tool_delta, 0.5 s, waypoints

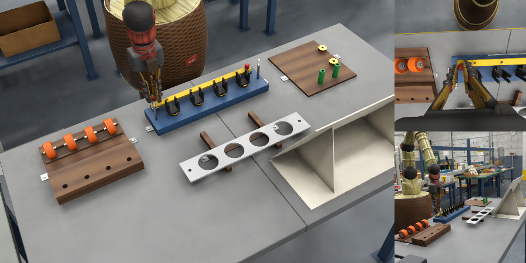R -183 901 988, 0 100 1, 88 0 47, 14. Camera 992, -4 73 68, 100 5 0

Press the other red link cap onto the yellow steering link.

R500502503500500500492
